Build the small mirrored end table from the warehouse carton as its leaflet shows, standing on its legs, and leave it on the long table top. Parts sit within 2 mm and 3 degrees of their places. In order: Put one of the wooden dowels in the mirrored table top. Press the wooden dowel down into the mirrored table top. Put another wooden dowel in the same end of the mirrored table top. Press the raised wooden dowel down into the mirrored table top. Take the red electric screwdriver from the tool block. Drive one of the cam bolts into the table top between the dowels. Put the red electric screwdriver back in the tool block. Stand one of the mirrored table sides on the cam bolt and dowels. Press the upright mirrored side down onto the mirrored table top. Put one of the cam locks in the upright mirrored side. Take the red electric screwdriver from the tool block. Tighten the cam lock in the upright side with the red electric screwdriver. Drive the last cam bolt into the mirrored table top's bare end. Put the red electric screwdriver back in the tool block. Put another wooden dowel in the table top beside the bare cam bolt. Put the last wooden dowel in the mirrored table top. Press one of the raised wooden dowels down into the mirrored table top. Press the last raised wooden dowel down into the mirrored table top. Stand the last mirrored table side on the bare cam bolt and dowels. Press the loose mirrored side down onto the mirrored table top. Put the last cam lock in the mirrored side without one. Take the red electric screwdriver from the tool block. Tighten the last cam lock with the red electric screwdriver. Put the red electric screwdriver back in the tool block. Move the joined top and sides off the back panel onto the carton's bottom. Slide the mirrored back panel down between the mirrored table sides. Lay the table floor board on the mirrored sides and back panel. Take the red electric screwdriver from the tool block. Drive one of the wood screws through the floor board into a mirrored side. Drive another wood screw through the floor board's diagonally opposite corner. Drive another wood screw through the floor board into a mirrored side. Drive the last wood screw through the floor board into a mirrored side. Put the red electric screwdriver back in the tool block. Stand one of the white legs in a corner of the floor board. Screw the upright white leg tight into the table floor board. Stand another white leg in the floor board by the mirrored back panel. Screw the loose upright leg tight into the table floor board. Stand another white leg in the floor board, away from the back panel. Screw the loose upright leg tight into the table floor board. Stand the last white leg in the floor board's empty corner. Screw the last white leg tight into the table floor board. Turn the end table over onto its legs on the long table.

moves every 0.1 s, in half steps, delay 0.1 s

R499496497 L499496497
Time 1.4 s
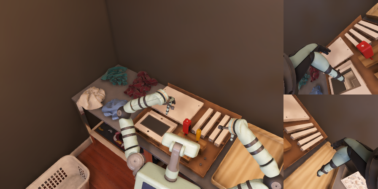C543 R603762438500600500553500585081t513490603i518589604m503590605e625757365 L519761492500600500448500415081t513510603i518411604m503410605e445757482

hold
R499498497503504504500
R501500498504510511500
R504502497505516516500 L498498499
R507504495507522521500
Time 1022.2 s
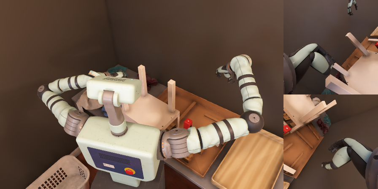C543 R595703488529593522433503575045t513510604i518568605m503568605e592683394 L453701493532591527430542443000t518463567i515461604m505463562e350689466

R563492485504488488500 L434428530496512507500
R538494490502492492500 L433450549495520511500
R516496495 L439480570494528517500
R503496499 L447510585494536521500
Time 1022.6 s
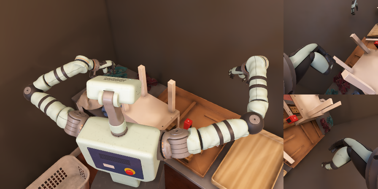C543 R610702485533590528426506567045t513510604i518568605m503568605e592684395 L439686499529593522422537449000t518463567i515461604m505463562e343679455

L456534590494538521500
L465548590494534521500
L467550589494534521500
L466548586494534521500
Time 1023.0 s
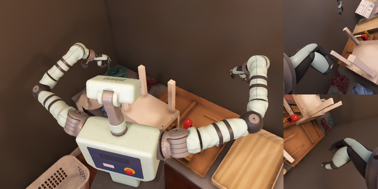C543 R611702485533590528426507567045t513510604i518568605m503568605e592684395 L429693519519598510407521470000t518463567i515461604m505463562e350687466

L464540582495534524500
L463530575495532524500
L470518556497526519500
L478508536500518513500
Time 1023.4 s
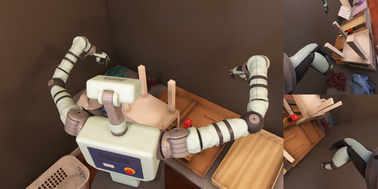C543 R611702485533590528426507567045t513510604i518568605m503568605e592684395 L420703539505600500400505498000t518463567i515461604m505463562e369688481

L488502516500508509500
L495498502
hold
hold
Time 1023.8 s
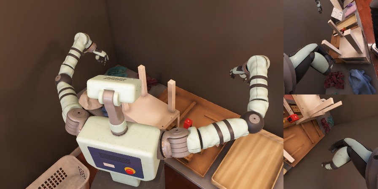C543 R611702485533590528426507567045t513510604i518568605m503568605e592684394 L418704542500600500400500504000t518463567i515461604m505463562e372687482

L498498499
hold
hold
hold
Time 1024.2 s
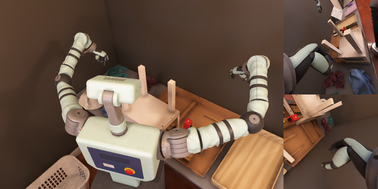C543 R611702485533590528426507567045t513510604i518568605m503568605e592684395 L417704542500600500400500504000t518463567i515461604m505463562e373687483

hold
hold
R497496496 L496496496
R497496496
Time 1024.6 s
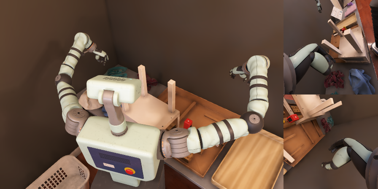C543 R611702485533590528426507567045t513510604i518568605m503568605e592684395 L417703542500600500400500504000t518463567i515461604m505463562e372687483

L497498496
hold
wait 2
R497502496 L499502497
R497510496e500516504 L499510497e505516503
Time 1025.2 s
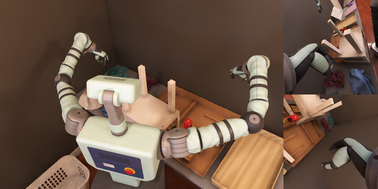C543 R611702485533590528426507567045t513510604i518568605m503568605e592684394 L417703542500600500400500504000t518463567i515461604m505463562e372687482

R498518499e500530509 L499520497e504528504
R498528499e500544509 L499530497e504538504
R498532499e501546507 L498532499e503540504
R498544499e502554505 L499544497e500550504
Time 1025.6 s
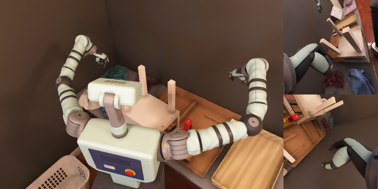C543 R611707485533590528426507567045t513510604i518568605m503568605e593689395 L417708542500600500400500504000t518463567i515461604m505463562e372692483

R498546499e503554504 L499548497e499550506
R499546497e503550504 L497546496e497546505
R499540497e503544504 L497538496e499542506
R497532496e502540505 L499534497e501540507
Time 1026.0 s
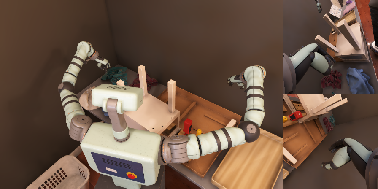C543 R611718485533590528426507567045t513510604i518568605m503568605e593701395 L417719542499600500400499504000t518463567i515461604m505463562e371703483

R497536496e504546506 L499538497e501544507
R498534499e503540508 L498534499e501538507
R498528499e501534507 L498528499e501532507
R499526497e502532505 L499526497e499532506
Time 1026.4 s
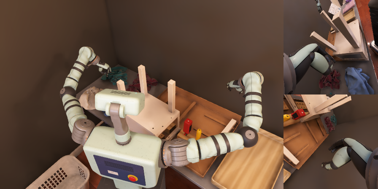C543 R611727485533590528426507567045t513510604i518568605m503568605e594710395 L417728542500600500400500504000t518463567i515461604m505463562e370712484

R499532497e502538505 L499534497e498538508
R499536497e504544506 L499538497e498542508
R499534497e504540506 L498534499e498540508
R499538497497500501500e504542504 L498538499e498542508
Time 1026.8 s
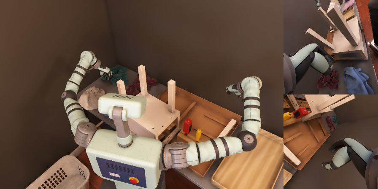C543 R611734485533590528426507567045t513510604i518568605m503568605e595718395 L417736543500600500400500504000t518463567i515461604m505463562e369720485

R498540499e504542506 L497540496497500501500e498544508
R498538499500500500500e505542503 L497540496e496544507
R497540496e505546503 L499540497e496546509
R497540496e505548503 L499540497e496548509
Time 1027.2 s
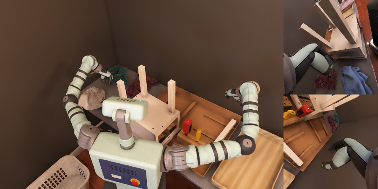C543 R611745485533590527426507567045t513510604i518568605m503568605e596730395 L417747543499600499400499504000t518463567i515461604m505463562e367733486

R499542497e505546503 L498542499e494548508
R499540497e504544504 L499540497e496548509
R499540497e504544504 L499538497e494546508
R499538497e504542504 L499538497e494546508
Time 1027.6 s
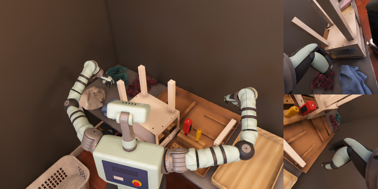C543 R611754485533590527426507567045t513510604i518568605m503568605e597739394 L417756543499600499400499504000t518463567i515461604m505463562e365743488

R499542497e505544503 L499544497e494550508
R499540497e504542502 L497540496e494548508
R497538496e504540502 L497538496e494546508
R497532496e504538502 L497534496501500498500e495542511
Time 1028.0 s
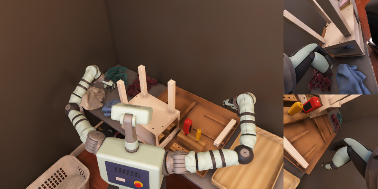C543 R611763485533590527426507567045t513510604i518568605m503568605e598745394 L417765542499600499400499504000t518463567i515461604m505463562e363751489

R498526495e503534504 L497526496e496540509
R498516495e501528503 L498516495e500530509
R498508495502500501500e501518503 L497506496e501516507
R499500493e501508503
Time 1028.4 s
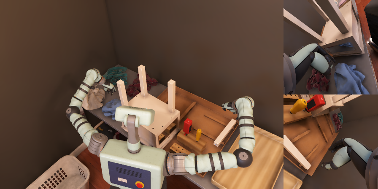C543 R611769485533590527426507567045t513510604i518568605m503568605e598752393 L417771542500600500400500504000t518463567i515461604m505463562e361759490

Re502508505 L500498496500500500500
hold
R497504496
hold
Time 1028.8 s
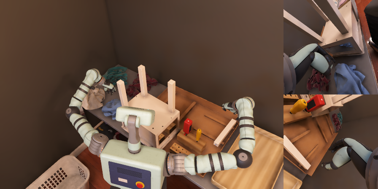C543 R611769485533590528426506567045t513510604i518568605m503568605e598752393 L417770542500600500400500504000t518463567i515461604m505463562e361759490

L498502499
hold
hold
hold
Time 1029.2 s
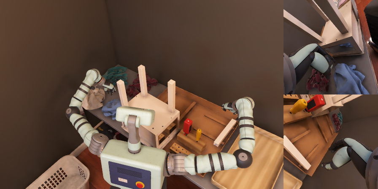C543 R611769485533590528426506567045t513510604i518568605m503568605e598752393 L417771542500600500400500504000t518463567i515461604m505463562e361759489

hold
R504512504501500498500
R511526510502500496500
R519546521505500494500
R526564529508500493500
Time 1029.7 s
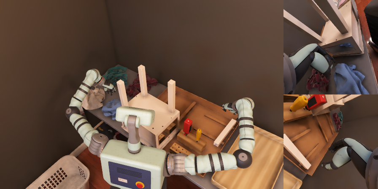C543 R612772486534590528426507567045t513510604i518568605m503568605e598754394 L417771542500600500400500504000t518463567i515461604m505463562e361759490

R531574536509498491500
R532580538509498491500
R534582539509500491500
R534582539510500489500
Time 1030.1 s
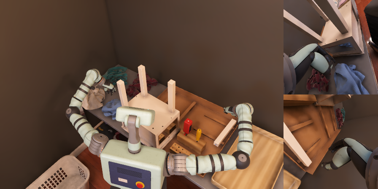C543 R620790495539585534426507567045t513510604i518568605m503568605e599770401 L417771542500600500400500504000t518463567i515461604m505463562e361759490

R532582538512500490500
R533578537510500489500
R529572532506500492500
R522564529505500494500
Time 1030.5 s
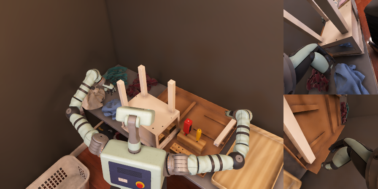C543 R627806503544581540426507567045t513510604i518568605m503568605e598780406 L417771542500600500400500504000t518463567i515461604m505463562e361759489

R516552521504500496500
R513540515
R507526508
R503516504
